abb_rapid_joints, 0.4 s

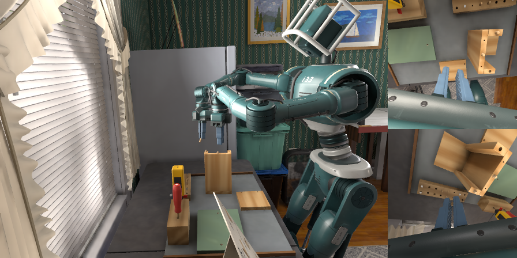R joints 101 42 -108 91 -74 68 13, 518 -172 1005, 5 23 -97, -53 83 17, 6. L joints 82 15 -77 92 82 -101 54, 449 12 1031, 0 0 -100, -35 -94 0, 15. Torso joints 446. Base. Camera 555 1122 1351, 0 -97 -23, -100 1 -4
T_ROB_R: MoveAbsJ [100.7,41.9,-107.9,90.6,-74.5,67.6,12.7], vmax, fine, tool0;
T_ROB_R: g_MoveTo 6.1;
T_ROB_L: MoveAbsJ [82.1,15.1,-77.0,91.6,82.4,-101.1,54.4], vmax, fine, tool0;
T_ROB_L: g_MoveTo 15.1;
Set_torso [445.7];
Set_base [0.0,0.0,0.0];

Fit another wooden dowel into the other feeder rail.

T_ROB_R: MoveAbsJ [103.8,44.8,-107.7,99.4,-78.4,69.6,-15.3], vmax, fine, tool0;
T_ROB_R: g_MoveTo 0.0;
T_ROB_L: MoveAbsJ [82.2,15.1,-76.9,91.6,82.4,-101.1,54.4], vmax, fine, tool0;
Set_base [0.0,-0.1,0.0];
